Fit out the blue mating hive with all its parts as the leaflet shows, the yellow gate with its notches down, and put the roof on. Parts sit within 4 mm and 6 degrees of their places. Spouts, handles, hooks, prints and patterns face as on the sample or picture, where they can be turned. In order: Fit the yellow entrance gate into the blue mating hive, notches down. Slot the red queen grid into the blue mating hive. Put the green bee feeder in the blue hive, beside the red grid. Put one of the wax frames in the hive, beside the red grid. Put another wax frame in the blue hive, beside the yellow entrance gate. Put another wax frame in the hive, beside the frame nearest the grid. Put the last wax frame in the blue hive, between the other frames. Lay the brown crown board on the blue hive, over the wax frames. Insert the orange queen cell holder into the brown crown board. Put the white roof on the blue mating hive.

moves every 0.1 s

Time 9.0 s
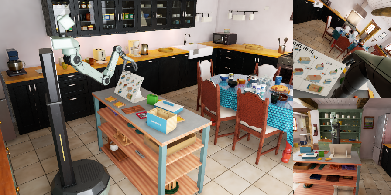C522 R451659832500600500591500541115t519487648i527625649m505626650r484626645e392669773

hold
Rm500498500
Ri497500500m500477498r500488501
Ri495500500m501448482r500451492
Ri493500499m502437455r502430465
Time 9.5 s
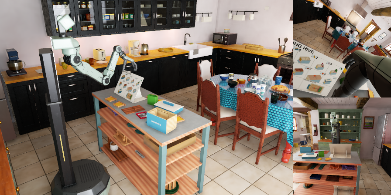C522 R451659832500600500591500541105t519487648i524625649m505597645r484605646e392669773

Rm502455450r503442438
Rm502481466r503474446
Rm501496487
Rm500499493r500500492
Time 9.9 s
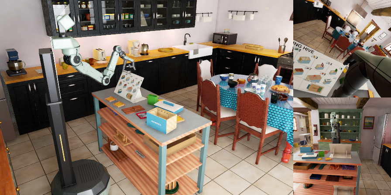C522 R451659832500600500591500541080t520487647i520621650m508553595r486548582e392669773

Ri500501500m500500494
R500499500501500499500t500503501i500497500
R500498499502500498500t500507501i500493500
R502498495501500497500t500510501i500491500
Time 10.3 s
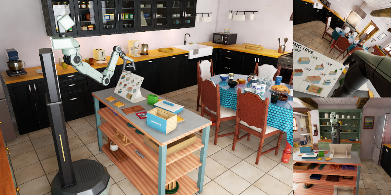C522 R451659832502600502591498541075t520490648i520617650m508553590r486548580e392670773

R506498489501501497500t500511500i500491500
R512504480501503497500t500510500i500495500
R517514470500505497500t500505500i500495500
R520522462500505496500t500505500
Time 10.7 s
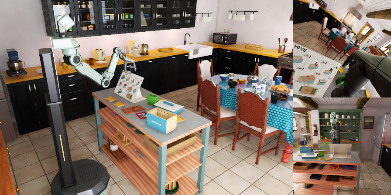C522 R456661823507600502593493537058t520503649i520608650m508553590r486548580e392674767

R520527457501505496500i500496500r500500499
R519528453501505497500t500513500i500488500m500500497r500500497
R516528451500505497500t500502500i499500500m500499500r500500499
R514526450500504498500m500500501r500500501
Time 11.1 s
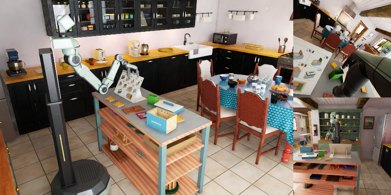C522 R465673803512599503595488530045t520511649i520599650m508552588r486548578e389686751

R512524448500503500500i500506500
R510522447500503501500
R509521446501502502500
R508521446501502502500
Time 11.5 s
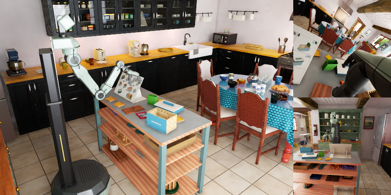C522 R470683779511599504596489526052t520507649i520605650m508553590r486548580e385693736

R509520445502503502500
R510519446502503503500
R510519446502503503500
R510520445502503503500
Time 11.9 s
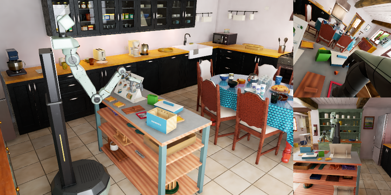C522 R474692755507600507597492522052t520507649i520605650m508553590r486548580e381697723

R510520445502503503500
R509519446501503503500
R507520446499502503500
R506519447498502502500
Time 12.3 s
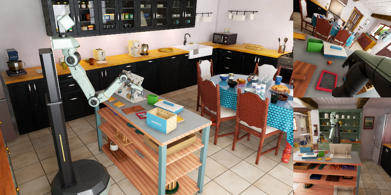C522 R478701731502600509598496518052t520507649i520605650m508553590r486548580e380698714

R504519449496502501500
R501519455495502501500
R500518462495502501500
R500517472496501500500
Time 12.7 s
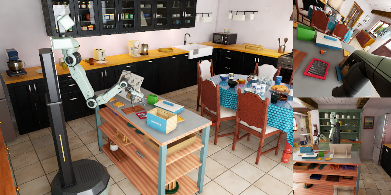C522 R479710710501600503599499516052t520507649i520605650m508553590r486548580e378699708

R500517482497501500500
R500513490
R500508495
R500504499499500500500
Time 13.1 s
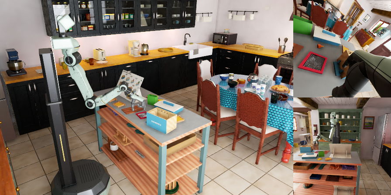C522 R479715704501600501599499515052t520507649i520605650m508553590r486548580e375699707

hold
hold
hold
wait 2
B500500503
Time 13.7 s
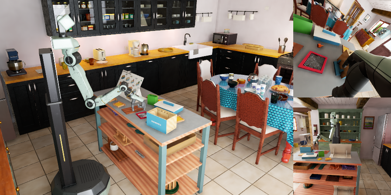C522 R479716704500600500599500515052t520507649i520605650m508553590r486548580e375700707

B499500508
B498500514
B497500520
B496500525
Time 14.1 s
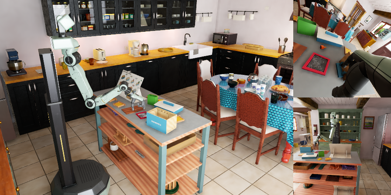C522 R478716710500600500598500519052t520507649i520605650m508553590r486548580e374700709

R500500501 B495500529
B495500534
B494500539
B494500543
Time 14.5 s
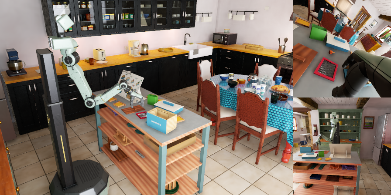C522 R475716725500600500596500529052t520507649i520605650m508553590r486548580e372700713

B493500547
B492500551
R499500501 B492500555
B492499558
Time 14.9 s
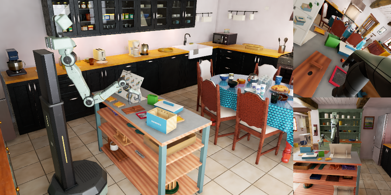C522 R467716747500600500590500544052t520507649i520605650m508553590r486548580e367700718

B491499560
B490499562
B490499564
B490499566
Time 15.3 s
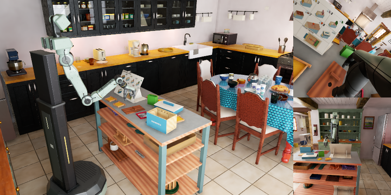C522 R452716771500600500580500560052t520507649i520605650m508553590r486548580e359700724

B490499568
B490499569
B490499568
B490499568
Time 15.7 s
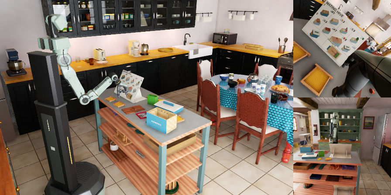C522 R431716794500600500565500576052t520507649i520605650m508553590r486548580e351700729

B490499567
B490499566
B490499565
B490499564
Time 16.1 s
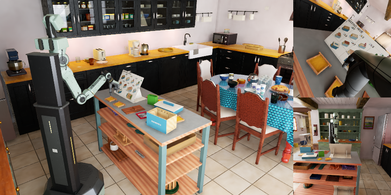C522 R406716812500600500548500588052t520507649i520605650m508553590r486548580e341700731

B491499562
B492499559
B492499556
B492499553
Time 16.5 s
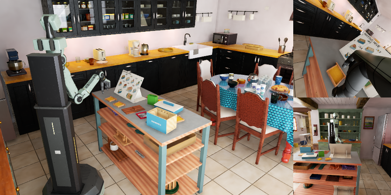C522 R381716823500600500531500595052t520507649i520605650m508553590r486548580e332700732

B492499549
B493499545
B494499540
R501500500 B495500536
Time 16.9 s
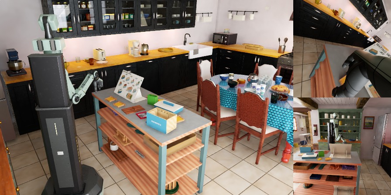C522 R361716828500600500517500599052t520507649i520605650m508553590r486548580e326700731

B496500532
B496500528
B497500523
B498500518
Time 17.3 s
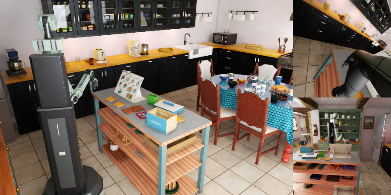C522 R349716830500600500508500600052t520507649i520605650m508553590r486548580e322700730

R501500500 B498500512
B499500507
B501500503
B506500503
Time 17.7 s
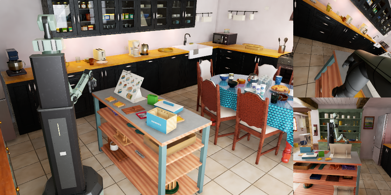C522 R345716831500600500506500600052t520507649i520605650m508553590r486548580e321700730

R500500500 B512500506
B520500511
B526500515
B532500519
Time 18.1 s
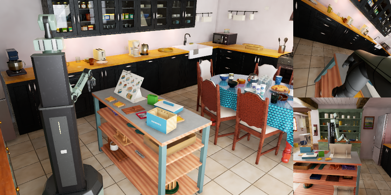C522 R340716839500600501504499600052t520507649i520605650m508553590r486548580e318700738

B538501522
R499500501 B544501525
B548501525
B552501527
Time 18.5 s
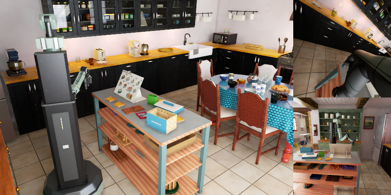C522 R325716859500600501497499600052t520507649i520605650m508553590r486548580e309700756

B556502529
B559502531
B560502531
B561502531
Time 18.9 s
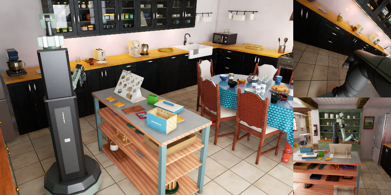C522 R301716885500600500487500599052t520507649i520605650m508553590r486548580e296700781

B562502531
B563502531
B562502530
B560502529
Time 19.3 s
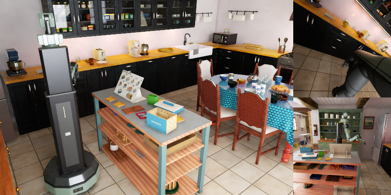C522 R274716910500600500478500597052t520507649i520605650m508553590r486548580e279700806

B557502528
B554502526
B551502524
B546501522
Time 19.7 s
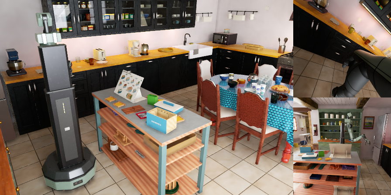C522 R248716929500600500469500595052t520507649i520605650m508553590r486548580e262700826

B541501519
B535501517
B529501514
B523501510
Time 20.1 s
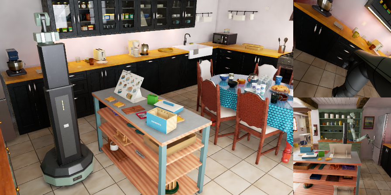C522 R230716941500600500464500593052t520507649i520605650m508553590r486548580e250700839

B516501507
B509501504
R502499499
hold
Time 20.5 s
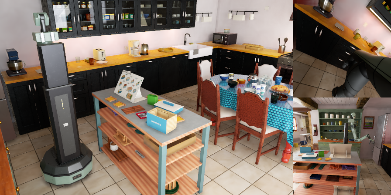C522 R226716944500600500463500593052t520507649i520605650m508553590r486548580e247700842

hold
hold
hold
B501500499
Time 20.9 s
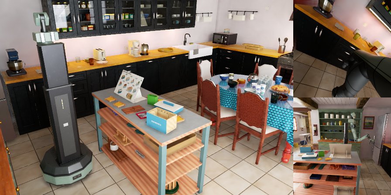C522 R226716944500600500463500593052t520507649i520605650m508553590r486548580e247700842

B506500494
B515500486
B526499477
R499502503 B535499467
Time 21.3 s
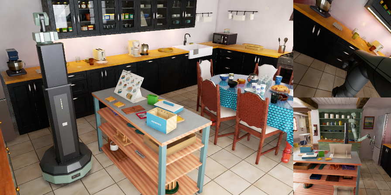C522 R228715949500600501466499594052t520507649i520605650m508553590r486548580e244700847

B542498461
B548498456
R501500500 B552497453
B556497450
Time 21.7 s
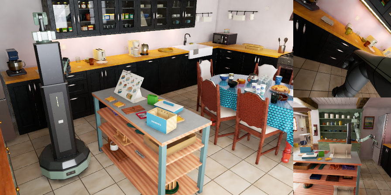C522 R236716970500600501478499598052t520507649i520605650m508553590r486548580e240700866

B558497449
B559497450
B557497451
B554497454
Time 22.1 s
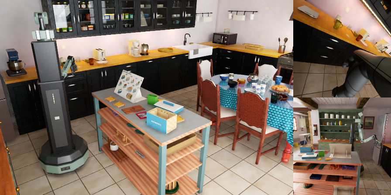C522 R249716994500600500494500600052t520507649i520605650m508553590r486548580e237700890

B549497458
B543498464
B536498472
B528498478
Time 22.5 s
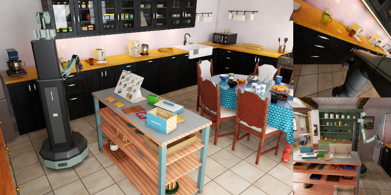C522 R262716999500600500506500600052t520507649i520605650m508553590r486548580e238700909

B519499486
R499499499 B509499495
B503499498
B503499496
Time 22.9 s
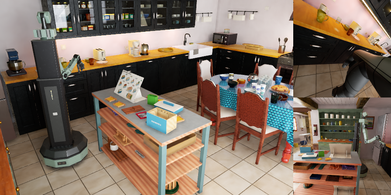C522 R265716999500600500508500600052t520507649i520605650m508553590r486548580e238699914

B507499493
B512499490
B517499487
B521499486
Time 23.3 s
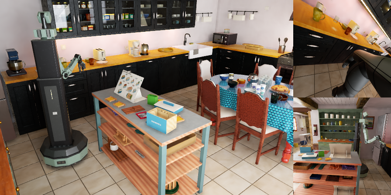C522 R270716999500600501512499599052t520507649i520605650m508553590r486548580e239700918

R500500500 B524499484
B527499482
B531499479
B534499476
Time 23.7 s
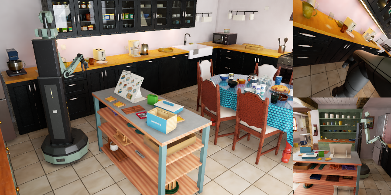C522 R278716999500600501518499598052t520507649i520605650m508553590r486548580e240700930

R501501501 B537498472
B541498469
B544498469
B547498467
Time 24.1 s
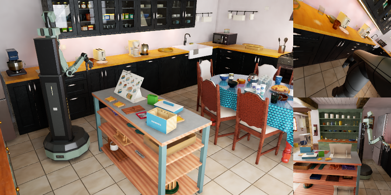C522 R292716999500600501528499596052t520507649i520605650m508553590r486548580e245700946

B549498464
B552498462
B554498460
B556498458
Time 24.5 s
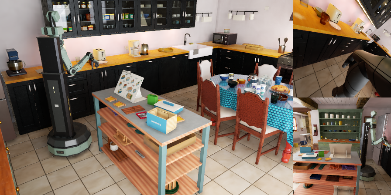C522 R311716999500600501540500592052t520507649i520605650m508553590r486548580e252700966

B558498456
B561498455
B562497453
R501500500 B563497451
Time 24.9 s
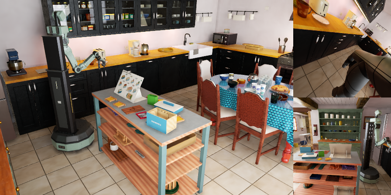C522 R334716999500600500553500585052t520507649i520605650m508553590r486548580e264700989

B564497451
B564497451
B565497450
B566497450
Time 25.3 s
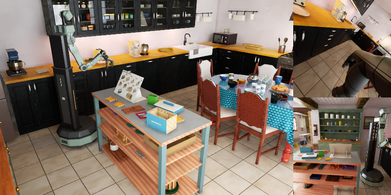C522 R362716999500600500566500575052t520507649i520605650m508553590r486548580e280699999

B566497449
B565497449
B565497449
B565497449
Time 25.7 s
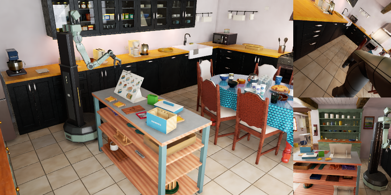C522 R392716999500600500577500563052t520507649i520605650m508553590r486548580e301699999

B564497450
B563497451
B562497452
B561497453
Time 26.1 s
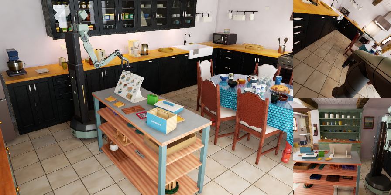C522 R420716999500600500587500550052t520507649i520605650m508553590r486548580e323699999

B558497455
B556497457
B554498459
B553498461
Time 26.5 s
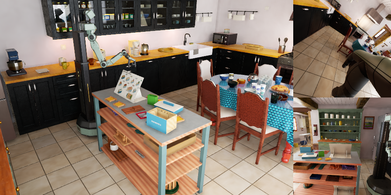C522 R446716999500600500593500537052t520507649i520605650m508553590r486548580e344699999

B550498462
B547498464
R499500500 B544498467
B541499470
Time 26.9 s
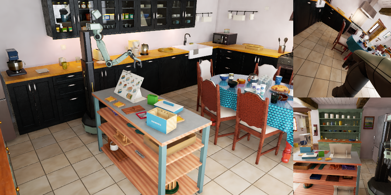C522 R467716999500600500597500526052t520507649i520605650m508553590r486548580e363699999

B538499473
B535499474
B532499476
B528499480
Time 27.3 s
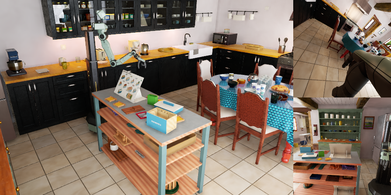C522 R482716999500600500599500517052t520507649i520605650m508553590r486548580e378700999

B524499483
R499499501 B520500486
B517500489
B513500490
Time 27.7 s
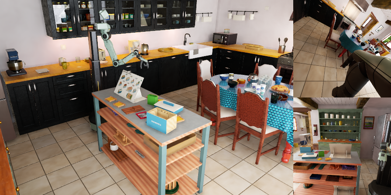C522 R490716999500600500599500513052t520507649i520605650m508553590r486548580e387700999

B509500492
B506500495
hold
hold
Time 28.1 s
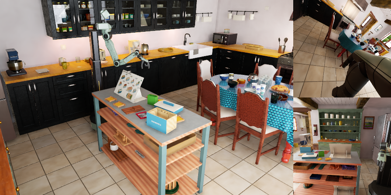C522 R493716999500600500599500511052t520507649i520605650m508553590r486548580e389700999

hold
hold
hold
hold
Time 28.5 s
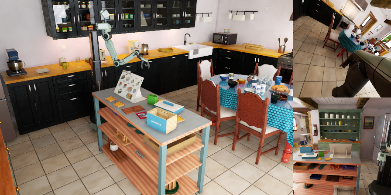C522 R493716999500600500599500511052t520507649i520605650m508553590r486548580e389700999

hold
hold
B502500499
B509500493
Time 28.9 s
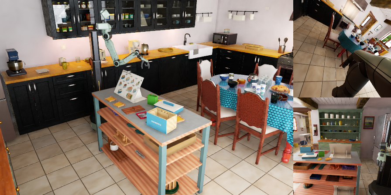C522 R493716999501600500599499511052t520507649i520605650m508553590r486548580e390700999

B522500483
B535499474
R504503500 B544499468
B549499465
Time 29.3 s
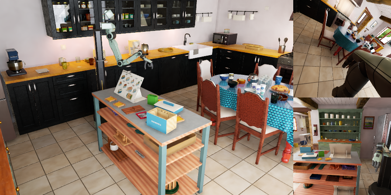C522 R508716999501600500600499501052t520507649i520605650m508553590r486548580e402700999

B549499464
B545499465
B537499470
B526500479
